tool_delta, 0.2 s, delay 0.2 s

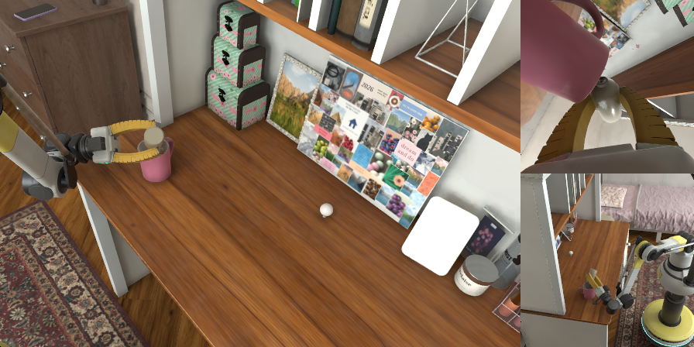R -195 654 758, 96 -28 -5, -16 -67 73, 42. Camera 807, 6 70 71, 100 -8 0

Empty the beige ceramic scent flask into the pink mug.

R506516499487505467490
